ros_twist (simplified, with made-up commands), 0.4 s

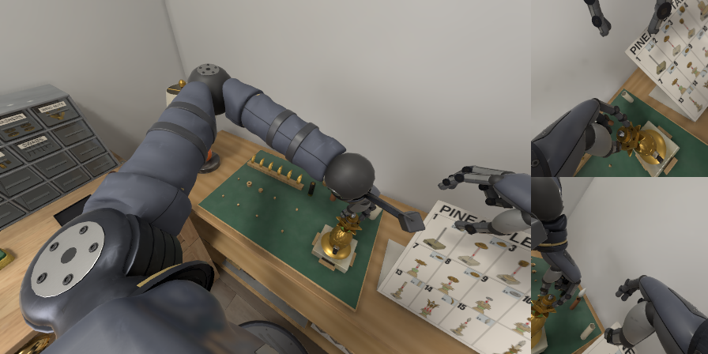R 504 -95 326, 36 36 -86, 62 61 50, 59, tips 15 10 125, 24 83 125, 7 84 125, -10 40 66, -22 39 59. L 459 45 208, 0 0 -100, -98 21 0, 5, tips -2 -33 124, 32 -61 126, 7 -44 70, -10 -42 62, -21 -41 56. Base. Camera 113 51 612, 55 44 -71, 63 -78 0

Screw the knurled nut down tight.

right_twist: {linear: {x: 0.000, y: 0.000, z: 0.000}, angular: {x: 0.00, y: 0.00, z: 0.00}}
right_gripper: {position: 0.058}
right_thumb: {thumb_x: 0.000, thumb_y: 0.000, thumb_z: 0.000}
right_index: {index_x: 0.000, index_y: 0.000, index_z: 0.000}
right_middle: {middle_x: 0.000, middle_y: 0.000, middle_z: 0.000}
right_ring: {ring_x: 0.000, ring_y: 0.000, ring_z: 0.000}
right_little: {little_x: 0.000, little_y: 0.000, little_z: 0.000}
left_twist: {linear: {x: 0.000, y: 0.000, z: 0.000}, angular: {x: 0.00, y: 0.00, z: 0.00}}
left_gripper: {position: 0.018}
left_thumb: {thumb_x: 0.048, thumb_y: 0.017, thumb_z: 0.000}
left_index: {index_x: -0.043, index_y: -0.018, index_z: -0.001}
left_middle: {middle_x: 0.000, middle_y: 0.000, middle_z: 0.000}
left_ring: {ring_x: 0.000, ring_y: 0.000, ring_z: 0.000}
left_little: {little_x: 0.000, little_y: 0.000, little_z: 0.000}
cmd_vel: {linear: {x: 0.000, y: 0.000}, angular: {z: 0.000}}
